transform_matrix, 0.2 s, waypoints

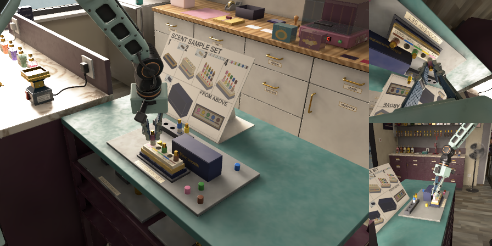R 550 92 97, 20 30 -93, -84 55 -1, 15. Camera 90 -673 645, 52 69 -50, 80 -60 1
matrix: -0.508 -0.837 0.205 0.550 -0.783 0.547 0.296 0.092 -0.360 -0.010 -0.933 0.097; gripper: 0.015

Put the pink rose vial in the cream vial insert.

matrix: -0.508 -0.837 0.206 0.550 -0.783 0.548 0.296 0.092 -0.360 -0.011 -0.933 0.092; gripper: 0.007
